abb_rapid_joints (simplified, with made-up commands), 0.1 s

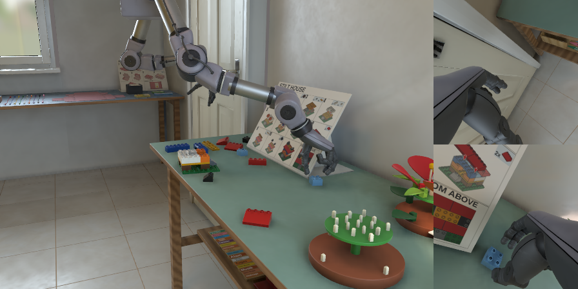R joints 14 24 58 36 -39 -19, 513 -488 48, 0 1 -100, 100 -2 0, 44, tips 15 17 125, 23 76 125, 5 76 125, -11 40 66, -27 38 59. L joints -29 11 126 -4 -89 -1, 218 359 152, -47 26 -85, -88 -3 48, 96, tips 15 12 123, 26 -105 124, 5 -106 125, -16 -106 122, -39 -101 104. Torso joints 576. Base. Camera 78 -1552 428, 11 96 -26, 99 -12 0
T_ROB_R: MoveAbsJ [13.8,24.5,58.4,36.4,-39.3,-18.8], v10, fine, tool0;
T_ROB_R: g_MoveTo 43.9;
T_ROB_R: Set_thumb [15.1,17.4,124.6];
T_ROB_R: Set_index [23.1,76.0,125.5];
T_ROB_R: Set_middle [5.0,76.5,125.0];
T_ROB_R: Set_ring [-11.3,40.0,65.7];
T_ROB_R: Set_little [-27.1,38.0,59.1];
T_ROB_L: MoveAbsJ [-28.7,11.2,126.1,-3.9,-89.2,-1.0], v10, fine, tool0;
T_ROB_L: g_MoveTo 96.0;
T_ROB_L: Set_thumb [15.0,12.0,123.1];
T_ROB_L: Set_index [25.9,-105.4,124.4];
T_ROB_L: Set_middle [5.0,-106.2,125.3];
T_ROB_L: Set_ring [-16.1,-106.3,121.7];
T_ROB_L: Set_little [-39.4,-100.6,104.0];
Set_torso [576.3];
Set_base [0.0,0.0,0.0];

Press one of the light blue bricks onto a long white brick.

T_ROB_R: MoveAbsJ [15.9,22.9,53.2,37.0,-36.5,-21.8], v300, fine, tool0;
T_ROB_R: g_MoveTo 43.4;
T_ROB_R: Set_thumb [15.2,17.4,124.7];
T_ROB_R: Set_index [23.4,75.5,125.4];
T_ROB_R: Set_middle [5.0,76.2,125.0];
T_ROB_R: Set_ring [-11.4,40.0,65.8];
T_ROB_R: Set_little [-27.4,38.0,58.6];
T_ROB_L: MoveAbsJ [-28.7,11.3,126.1,-3.7,-89.2,-0.9], v10, fine, tool0;
T_ROB_L: Set_little [-39.7,-102.0,103.2];
